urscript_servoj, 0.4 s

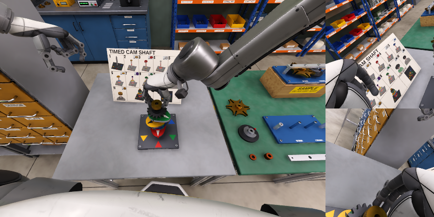R joints 124 42 -128 132 18 -14 99, 435 62 233, 0 0 -100, 31 95 0, 37, tips 14 22 134, 26 76 136, 7 76 135, -11 44 72. L joints 22 121 -9 133 127 -42 12, 459 334 368, -11 -20 -97, -89 46 0, 34, tips 14 -16 125, 16 -86 126, 7 -47 80, -11 -44 71. Torso joints 725. Base. Head 6 53. Camera 128 9 615, 60 6 -80, 10 -100 0
servoj([2.1569, 0.7257, -2.2307, 2.3084, 0.3174, -0.2423, 1.7325]) # right
rq_move(163) # right
set_thumb([0.014, 0.022, 0.134]) # right
set_index([0.026, 0.076, 0.136]) # right
set_middle([0.007, 0.076, 0.135]) # right
set_ring([-0.011, 0.044, 0.072]) # right
servoj([0.3794, 2.1085, -0.1555, 2.3190, 2.2203, -0.7256, 0.2177]) # left
rq_move(171) # left
set_thumb([0.014, -0.016, 0.125]) # left
set_index([0.016, -0.086, 0.126]) # left
set_middle([0.007, -0.047, 0.080]) # left
set_ring([-0.011, -0.044, 0.071]) # left
set_torso([0.725])
set_base([0.000, 0.000, 0.0000])
set_head([0.0970, 0.9264])

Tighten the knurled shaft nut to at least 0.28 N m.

servoj([2.1615, 0.7011, -2.1853, 2.4102, 0.4204, -0.5490, 1.9331]) # right
rq_move(208) # right
set_thumb([0.016, 0.046, 0.128]) # right
set_index([0.024, 0.065, 0.133]) # right
set_middle([0.006, 0.065, 0.131]) # right
set_ring([-0.011, 0.044, 0.069]) # right
servoj([0.3748, 2.1065, -0.1491, 2.3200, 2.2153, -0.7268, 0.2234]) # left
rq_move(172) # left
set_thumb([0.013, -0.017, 0.125]) # left
set_index([0.016, -0.086, 0.127]) # left
set_base([0.000, 0.000, -0.0001])
